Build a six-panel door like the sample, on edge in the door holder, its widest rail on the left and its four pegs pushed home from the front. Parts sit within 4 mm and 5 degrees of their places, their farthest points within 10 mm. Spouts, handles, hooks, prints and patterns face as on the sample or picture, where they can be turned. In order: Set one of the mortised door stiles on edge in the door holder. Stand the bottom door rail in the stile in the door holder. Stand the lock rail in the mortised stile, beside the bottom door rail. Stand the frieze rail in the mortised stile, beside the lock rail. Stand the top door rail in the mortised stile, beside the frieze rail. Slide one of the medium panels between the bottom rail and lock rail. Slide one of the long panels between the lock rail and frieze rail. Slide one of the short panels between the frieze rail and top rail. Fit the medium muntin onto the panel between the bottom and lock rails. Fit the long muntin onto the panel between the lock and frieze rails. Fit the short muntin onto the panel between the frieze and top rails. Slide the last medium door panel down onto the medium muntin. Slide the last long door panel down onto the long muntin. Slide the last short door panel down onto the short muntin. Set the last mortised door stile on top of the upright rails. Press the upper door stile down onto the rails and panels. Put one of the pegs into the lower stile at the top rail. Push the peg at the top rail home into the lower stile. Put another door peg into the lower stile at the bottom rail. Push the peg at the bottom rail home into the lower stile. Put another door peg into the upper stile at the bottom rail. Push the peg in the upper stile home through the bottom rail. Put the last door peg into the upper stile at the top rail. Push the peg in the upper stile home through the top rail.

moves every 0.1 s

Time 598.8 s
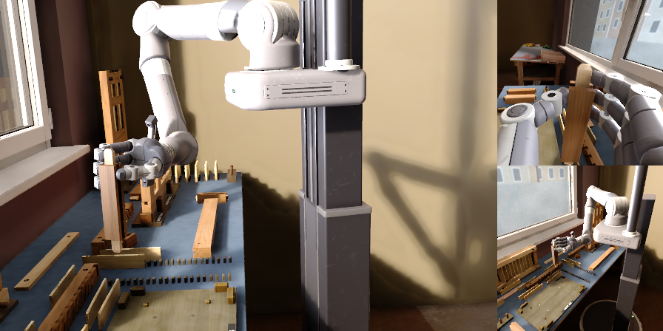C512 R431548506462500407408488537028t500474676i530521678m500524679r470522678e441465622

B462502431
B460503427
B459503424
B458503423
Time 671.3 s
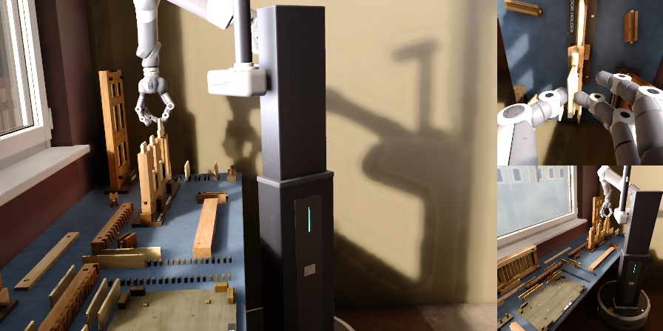C512 R407549750503600497400503497006t500471675i530532678m500500670r470532679e431426673

R500514500
R500522500
R500527501
R500529500
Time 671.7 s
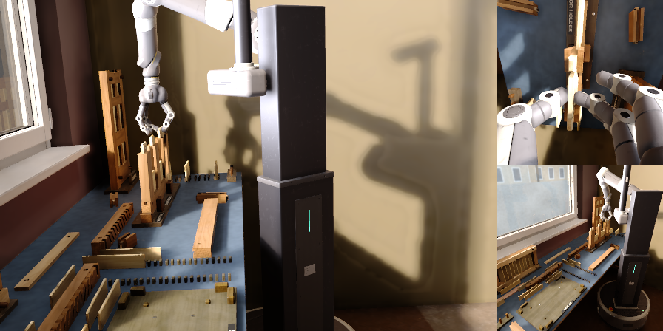C512 R407559750504600497400504497006t500471675i530532678m500500670r470532679e428432675

R500529501
R500529500
R500529500
R501529500
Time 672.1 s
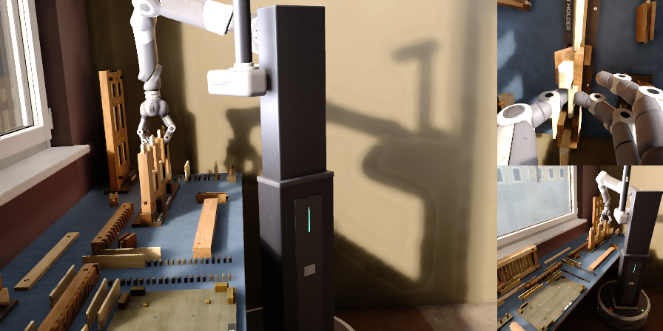C512 R407573750504600497400504497006t500471675i530532678m500500670r470532679e424440678

R501529500
R500529500
R500528500
R500522501
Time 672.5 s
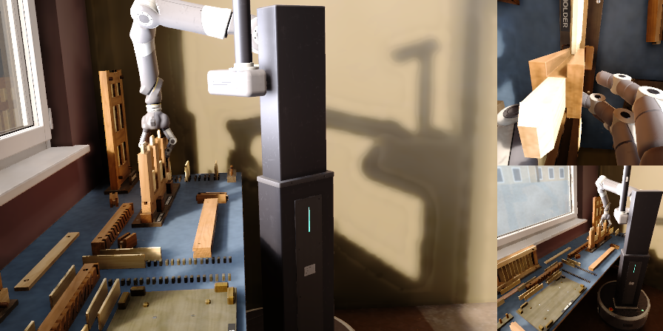C512 R407586750504600497400504497006t500471675i530532678m500500670r470532679e422449681

R500515501
R501511500
R500508500
hold
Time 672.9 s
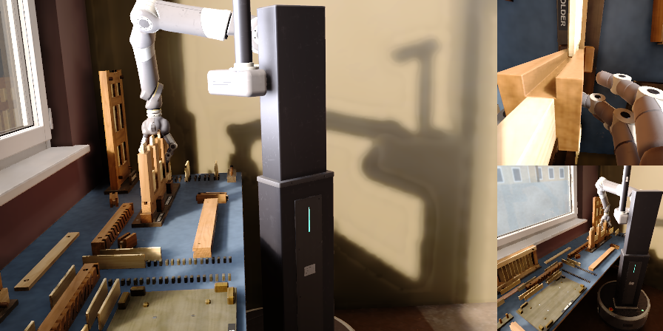C512 R407590750504600497400504497005t500471674i530532678m500500670r470532679e421452682

hold
Rt500496503m500497497
Rt500494504m500496496
Rt500488502m500506504
Rt500486499m500509505
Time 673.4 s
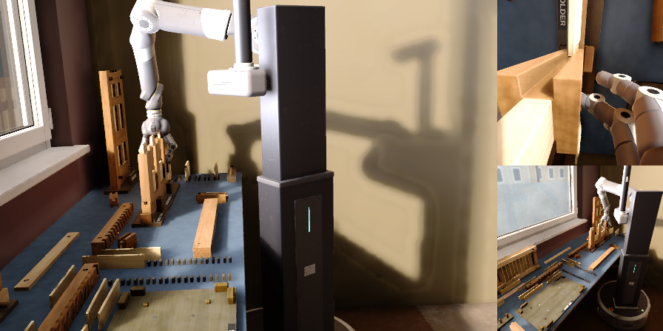C512 R407590750504600497400504497010t500466677i530532678m500499669r470532679e421453683

R501500500t500491497m500511506
Rt500498498m500506504
Rt500503499
Rt500504500m500501502
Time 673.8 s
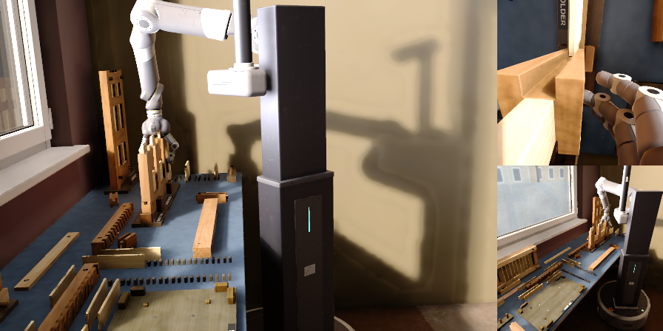C512 R407590750504600497400504497027t500458675i530532678m500509676r470532679e421453683

Rt500503501m500502503
Rm500501502
hold
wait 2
R500493500
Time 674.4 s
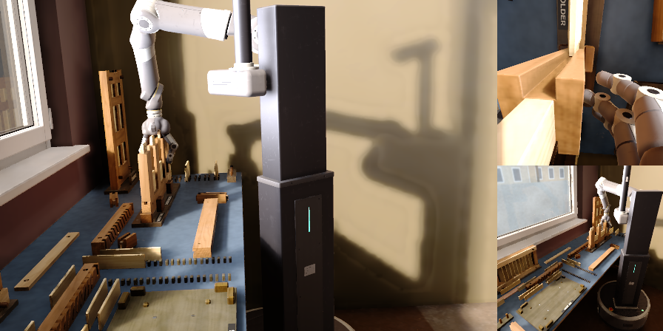C512 R407590750504600497400504497026t500461676i530532678m500510678r470532679e421453683

R500485500
R500475500e503485493
R500467500e505480491
R500460500e508474491
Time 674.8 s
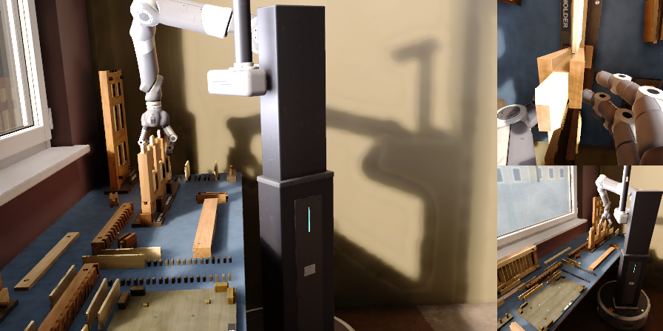C512 R407580750503600497400503497026t500461676i530532678m500510678r470532679e422445680

R501456501e510471491
R500455500e511471490
R500456499e511474490
R500460500
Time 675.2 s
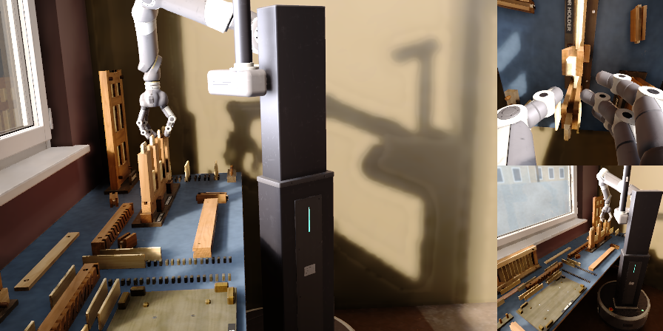C512 R407560750503600497400503497026t500461676i530532678m500510678r470532679e428432675

R501466501
R500475501
R500484500
R500493500
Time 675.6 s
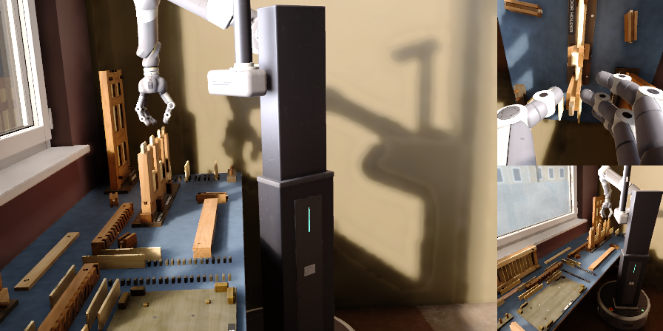C512 R407548750503600497400503497026t500461676i530532678m500510678r470532679e431426673

hold
R500500500
hold
R500500501t500505500i500496500m500511500r500495500
R502500507500500501500t500512500i500495500r500494500
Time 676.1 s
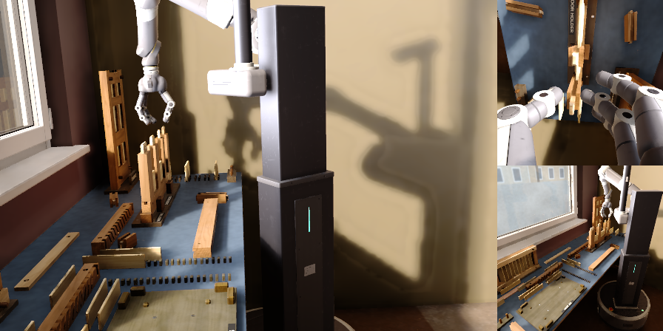C512 R407547750504600497400503497027t500462676i530531678m500512678r470531679e431425673

R505500514501500502500t500512500i500495500r500494500
R508500522501500503500t500511500i500495500r500494500
R509500526502501504500t500506500i500495500r500495500
R508500523502501504500t500501500i500499500r500499500
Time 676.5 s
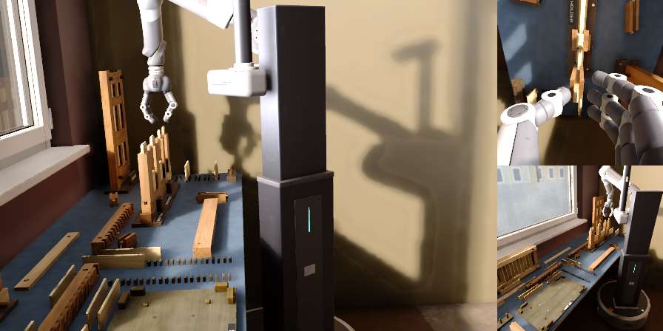C512 R410547759499600499400499497024t500474676i530525678m500521678r470523679e431425679

R505499515t500504498i500498499m500498499r500497499
R502499507t500501500i500498500m500501500r500499500
R501500502t500501500m500501500r500499500
hold
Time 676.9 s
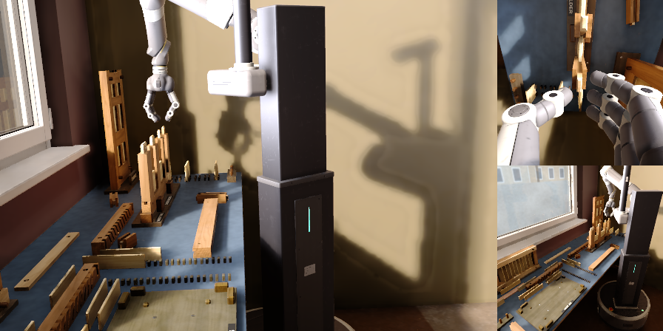C512 R411547764497600500400497498022t500476676i530522678m500521678r470522678e432425683

Ri500499500
hold
hold
R500507500
R500514499
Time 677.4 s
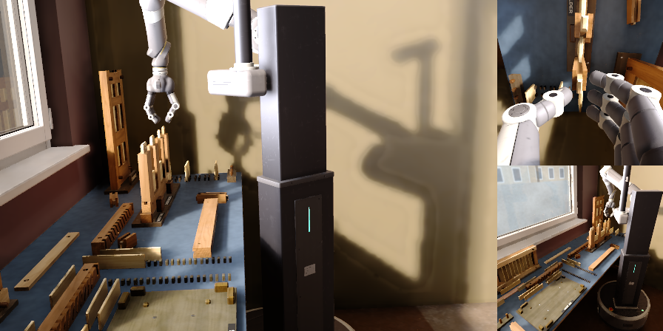C512 R411549763497600500400497498023t500476676i530522678m500522678r470522678e431426683

R500518499
R500518500501500501500
R500517500
R501514500
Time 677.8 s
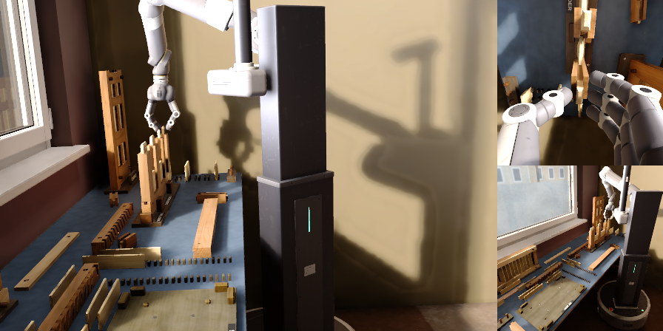C512 R411557763497600500400497498023t500476676i530522678m500522678r470522678e429430684

R500507500
R500502499
hold
hold
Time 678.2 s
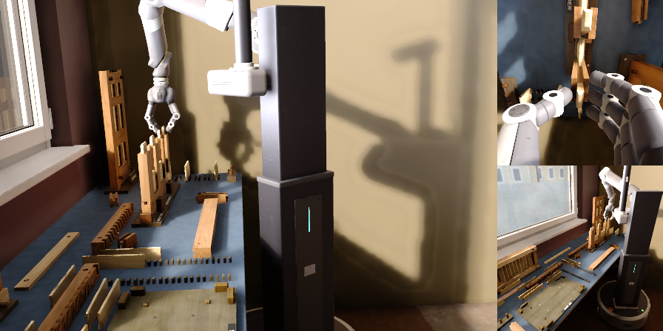C512 R411558763497600500400497498023t500476676i530522678m500522678r470522678e429431684

Rt500507500i500508500m500494501r500508500
Rm500487495
Ri500509500m500487495r500508500
Ri500509500m500487495r500509500
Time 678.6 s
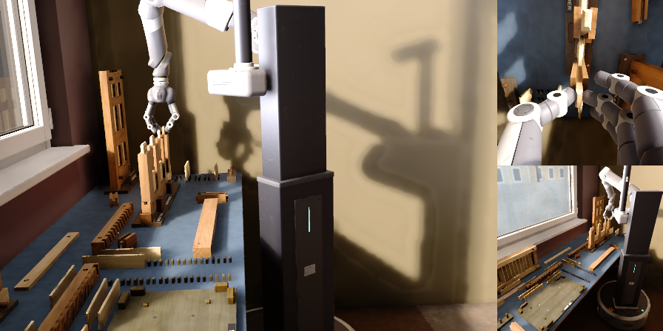C512 R411559763497600500400497498007t500481676i530530678m500512675r470530678e429431684

Rt500503500i500509500m500487494r500509500
Rt500504500m500487494
Rt500507499r500504500
Rt500509498
Rt500511497
Rt500512496
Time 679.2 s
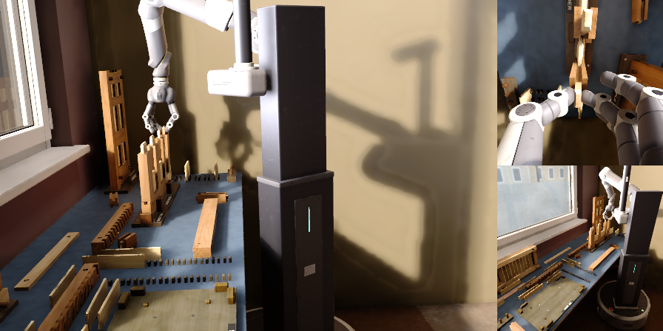C512 R411559763497600500400497498004t500482677i530538678m500510674r470538678e429431684

hold
hold
R499501498
R498502496
R498502497
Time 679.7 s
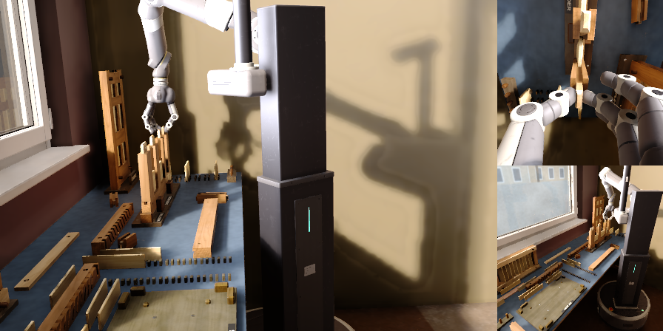C512 R410559762497600500400497498004t500484676i530538678m500511675r470538678e428431684

hold
hold
hold
Rt500489499m500506499
Rt500492497
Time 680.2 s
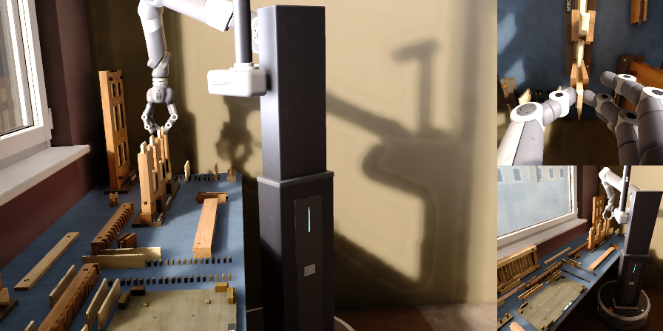C512 R410559762497600500400497498005t500483676i530538678m500512674r470538678e428431684

Rt500492497m500506499
Rt500491499m500508500
Rt500496502m500510503
Rt500499502m500507503
